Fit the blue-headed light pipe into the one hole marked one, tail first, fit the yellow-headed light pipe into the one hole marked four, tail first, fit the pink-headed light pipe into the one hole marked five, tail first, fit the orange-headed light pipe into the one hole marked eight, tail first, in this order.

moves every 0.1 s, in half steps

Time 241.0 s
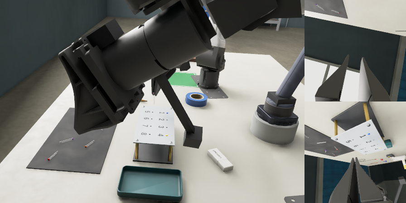C527 R501566391470572437591503459003 L475553330423559524476508403024

R500500492498498500500
R494502490502496502500
R492508488504496500500
R492514486506496500500
R492512484504498498500
R492508484502498500500
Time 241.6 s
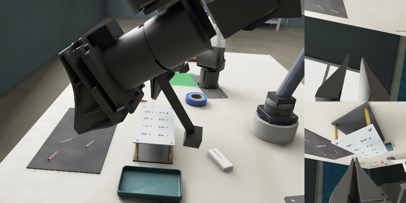C527 R501569391471574440592503460003 L475553330423559524476508403024

R492500486500498500500
hold
hold
R494490486
hold
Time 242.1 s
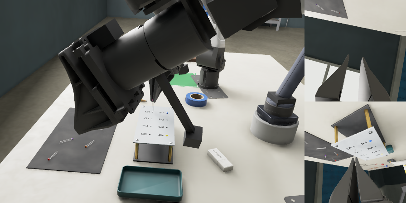C527 R501570391472575441592503460003 L475553330423559524476508403024

R494494488500496502500
R492498488
R492500488
R494500490500496502500
R494500488500498500500
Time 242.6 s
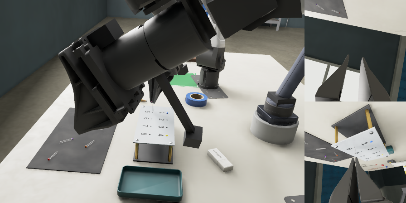C527 R501570391472576441592503460003 L475553330423559524476508403024

R494498484
R492496482498500498500
R492494482
R492494484498500500500
R492496484498496504500
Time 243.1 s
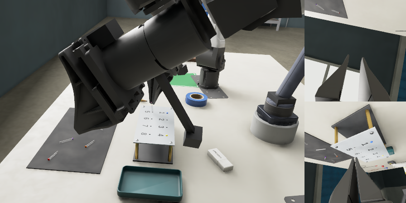C527 R500571390473577442592503460003 L475553330423559524476508403024

R496500492498496504500
R498506498500496502500
R500508500500498500500
R502510500500502498500
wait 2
R502504500498498500500
R500498502498496504500
R500506502500494504500
R500512500502494502500
R496504492500498500500
R492496484496500500500
R492494482496502500500
hold
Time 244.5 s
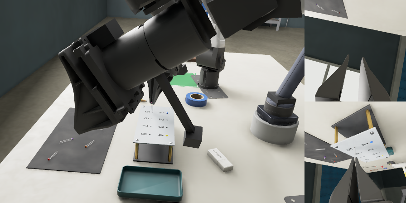C527 R500571390473577442592503461003 L475553330423559524476508403024

R492496482498500500500
R492498484498500502500
hold
hold
hold
R481476472478498516500
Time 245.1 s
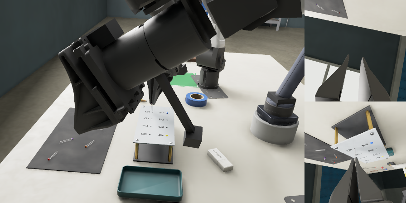C527 R500571390474578443592503461003 L475553330423559524476508403024

R475460464461498529500
R482462474451496535500
R488472486449496537500
R494482492457496533500
R498492496
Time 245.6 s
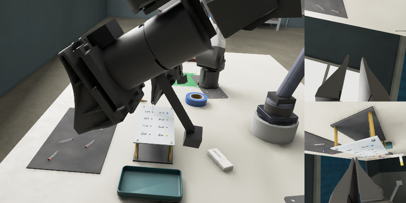C527 R501571391466564431592507461003 L475553330423559524476508403024

R498498496478498516500
R498506496
R500520500496500504500
R502532504502500500500
R502532504504500498500
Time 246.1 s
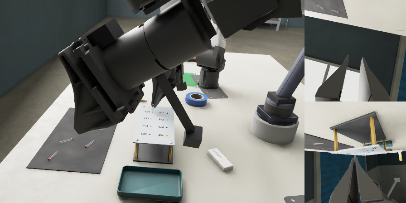C527 R501573391463557427591509461003 L475553330423559524476508403024

hold
R502524506
hold
R504516506502500498521
hold
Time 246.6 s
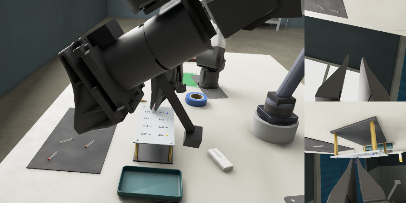C527 R501575391463557427591509460018 L475553330423559524476508403024

hold
hold
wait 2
R502498512506500496500 L518514522520494478500
R494478520508504494500 L533532543539484451500
R471452535508514494500 L533542567557470425500
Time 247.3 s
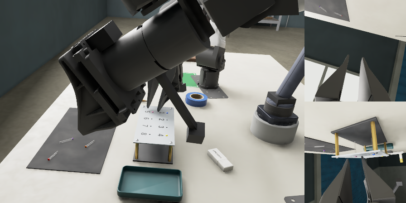C527 R501575392463559428591509460024 L477554332427564526479516404024

R439424551504526498500 L526546586568460403500
R407412574500538500500 L518546602572448387500
R390418598498548500500 L512544612572438375500
R390434622502552498500 L512544616565428367500
R399446634504554496500 L514546614557420359500
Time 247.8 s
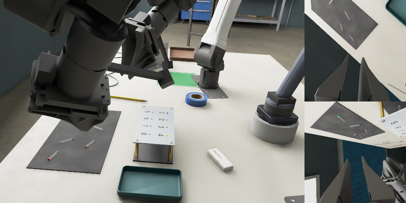C527 R481560408443557441576510436024 L472562349464585539526549417024

R411444636502552496500 L514550610545414355500
R423436632500550500500 L512552604535412355500
R440438609496540504500 L504560594523418364500
R460446583496530504500 L500566584514426378500
R481464550 L495566570506442402500
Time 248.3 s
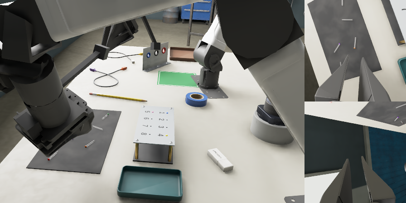C527 R467551430427555460554510416024 L468574365508587548583520449024

R494478524 L495560554503456424500
L501542538501470448500
L502528524
L502516514
R500484500498500502500 L500510512
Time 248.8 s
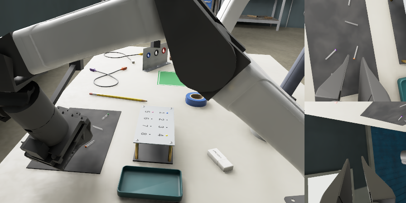C527 R467551432427557461552510415024 L467581370523584550592498461024

L498510510
hold
hold
hold
L512508506504506494489
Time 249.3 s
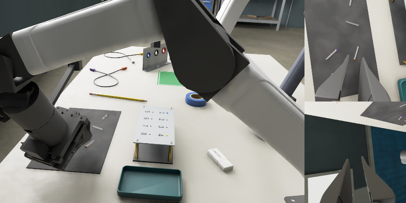C527 R467551432427557461552510415024 L467581370523584550593497462024

L520510504504514492500
L520514504504520494500
L514522506506522496500
L508528510506520498500
L502532510504516500500
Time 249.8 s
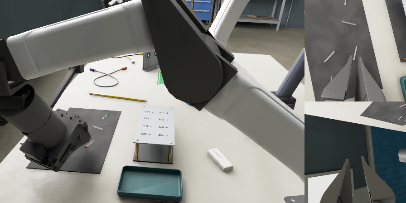C527 R467551432427557461552510415024 L468583370527583549589498455013

L504540510
L506546508
L508546506502506496500
L508546504
L510542504502504494500
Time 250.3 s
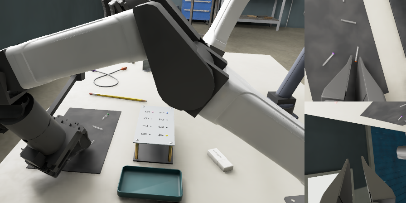C527 R467551432427557461552510415024 L468586371528583549588499452013

hold
hold
L510532504500504494495
hold
hold
L510532504
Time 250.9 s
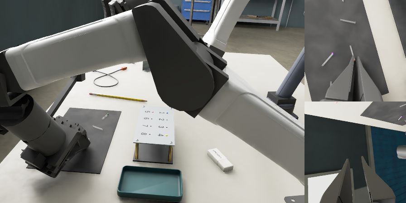C527 R467551432427557461552510415024 L468587371528583549588499452006

L510532504500502494494
hold
hold
hold
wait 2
L510532502500502494522
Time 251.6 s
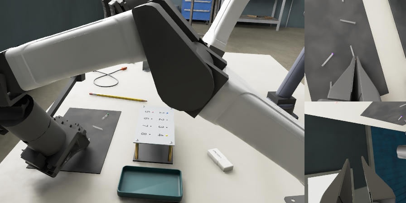C527 R467551432427557461552510415024 L468586371528582549588499452005

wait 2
L520534498496504490500
L520512498496502490500
L518476500498498492500
L518452500498496494500
L518442500
L514438502500496498500
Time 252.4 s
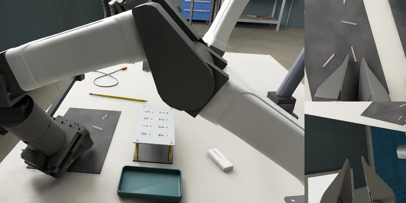C527 R467551432427556461552510415024 L468585371528582551588499453024

L506444502
hold
hold
hold
L472470507498480508500
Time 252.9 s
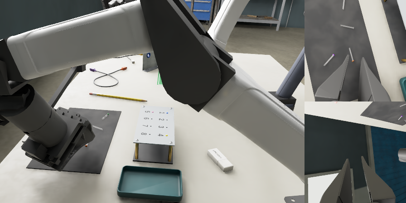C527 R467551432427556461552510415024 L468581371528582551589499454024

L446462511496462512500
L434436511494442516500
L438412507496430518500
L464410503498430516500
L488428498500438512500
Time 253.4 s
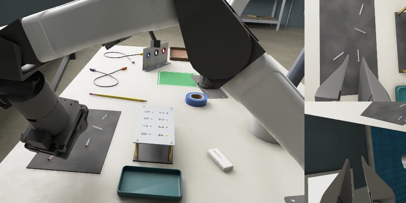C527 R467551432427556461552510415024 L464576372515583553596500474024

L498476496500454508500
L498528496498468502500
L498562496496480498500
L502572496496488494500
L500550496
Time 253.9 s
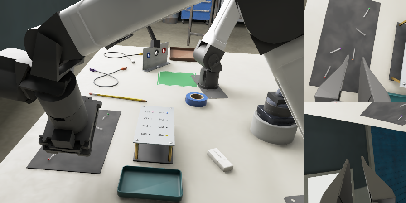C527 R467551432427556461552510415024 L468576371503584555600499496024

L494532498
hold
hold
L498532500498498496489
L500544502498500494500
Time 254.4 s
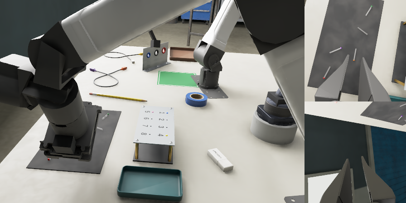C527 R467551432427556461552510415024 L467577371501583555600501497023

L496548504498500496500
L490552504
L496556504498500494500
L502560502498500494500
L506558502498500494500
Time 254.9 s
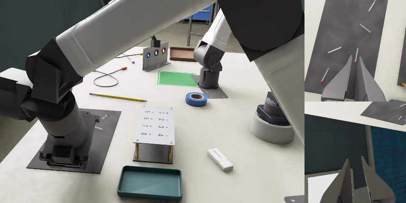C527 R467551432427556461552510415024 L466583372503584555600499497013

L508556500498500494500
L510552500498500492500
L510548500
hold
hold
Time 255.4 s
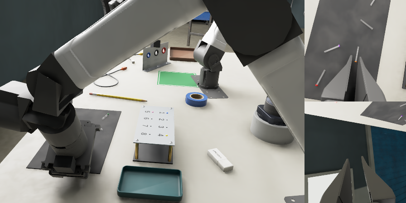C527 R467551432427556461552510415024 L467587372504584555600497497014

L508536500498500494495
hold
hold
hold
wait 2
L506534500496500496493
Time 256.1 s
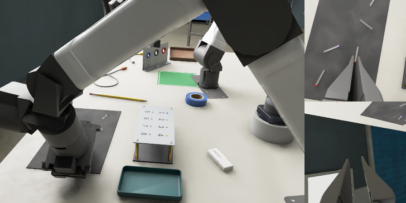C527 R467550432427556461552510415024 L467587372505583555600497497007

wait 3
L508536500
hold
hold
L504496498496510508500
L504462498494520520500
L510444500491538540500
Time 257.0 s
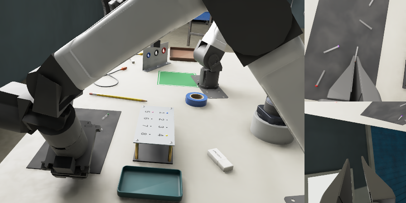C527 R467550432427556461552510415024 L467587371504583555600499494003

L518432502487556560500
L532422507486578580500
L548426511482596594500
L566444507476610600500
L576460503468618607500
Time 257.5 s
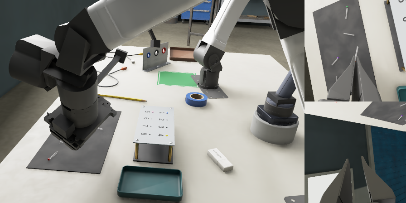C527 R467550432427556461552510415024 L475575374491586550580537452003

L574468493464622609500
L566468485460622613500
L552468475456622615500
L541468469454620615500
L535472465452614611500
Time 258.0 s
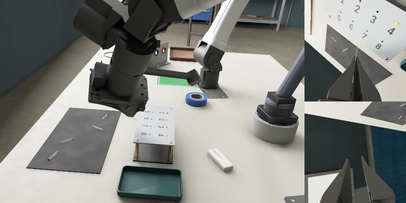C527 R467550432427556461552510415024 L490570373474585547511550414003

L529474465452606607500
L527476467454594595500
L523478474460580585500
L514482480467562569500
L508488484477544552500
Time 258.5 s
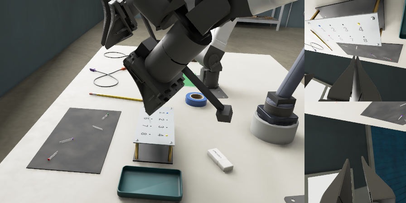C527 R467550432427556461552510415024 L499566368457577548442517420003

L502498488485528536500
L498506492488516522500
L496510494492510514500
L496510496
hold
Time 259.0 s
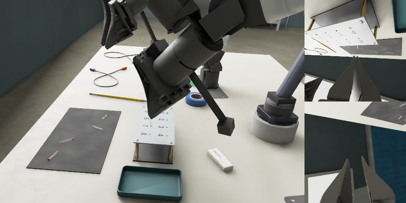C527 R467550432427556461552510415024 L500568367454575548434507425003

L498504498
hold
hold
L494504504500498500500
L490510508502494494500
L490516510502494492500
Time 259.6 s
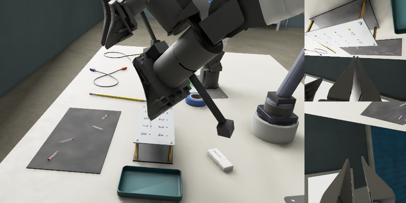C527 R466550432427556461552510415024 L500569367454575547434507425003

L488520510500494490500
hold
L486498510
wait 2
L488494508
L488496508502496500500
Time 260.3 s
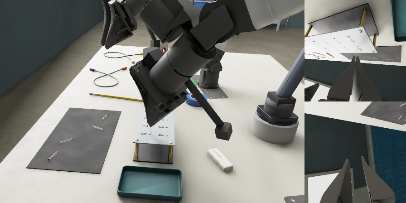C527 R466550432427556461552510415024 L500572367457578546436509424003

hold
L488496510
L486496510
L484496510
L482496510500500502500
